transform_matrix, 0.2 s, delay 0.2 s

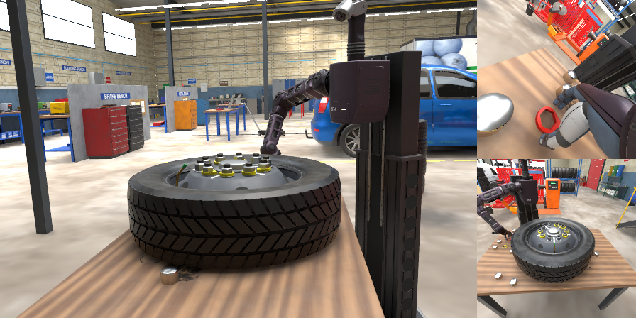R 146 -344 23, 0 0 -100, -87 50 0, 55, tips 12 6 105, 19 73 105, 5 73 105, -9 34 55, -18 32 50. Base. Camera 984 1214 463, -35 -92 -17, -93 36 -3
matrix: -0.496 -0.869 0.000 0.146 -0.869 0.496 -0.003 -0.344 0.003 -0.001 -1.000 0.023; gripper: 0.055; thumb: 0.012 0.006 0.105; index: 0.019 0.073 0.105; middle: 0.005 0.073 0.105; ring: -0.009 0.034 0.055; little: -0.018 0.032 0.050
base: 0.000 0.000 0.000

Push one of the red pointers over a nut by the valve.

matrix: -0.495 -0.869 0.000 0.145 -0.869 0.495 -0.003 -0.344 0.003 -0.002 -1.000 0.012; gripper: 0.022; thumb: 0.012 0.022 0.105; index: 0.020 0.056 0.105; middle: 0.005 0.056 0.105; little: -0.018 0.032 0.049
